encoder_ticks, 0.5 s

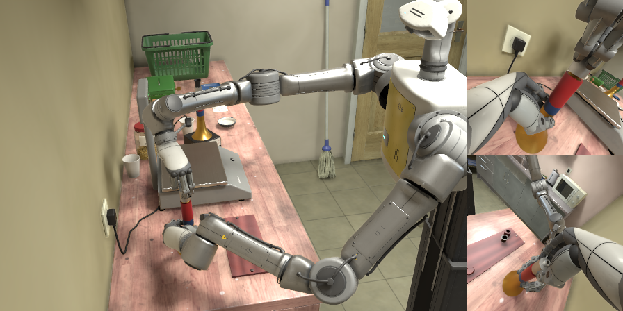R joints 85 17 -60 44 112 -87 -74, 720 33 223, -1 -3 -100, -45 89 -2, 22, tips 15 30 134, 26 68 135, 7 68 135, -11 46 60. L joints 37 25 -29 78 84 -43 24, 725 29 89, -20 -87 -46, -97 23 0, 23, tips 14 -25 134, 26 -64 135, 7 -66 135, -11 -64 131. Torso joints 872. Base. Camera 526 1115 941, 4 -87 -49, -100 -2 -4
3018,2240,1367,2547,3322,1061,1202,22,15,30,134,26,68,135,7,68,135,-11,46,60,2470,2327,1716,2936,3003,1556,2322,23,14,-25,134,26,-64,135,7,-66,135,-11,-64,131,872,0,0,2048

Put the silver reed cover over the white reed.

2968,2437,1231,3003,3056,1436,1999,7,13,49,129,24,60,133,7,60,132,-11,45,60,2469,2327,1718,2934,3006,1556,2319,9,12,-56,124,22,-49,130,6,-57,131,-11,-60,130,872,0,0,2048
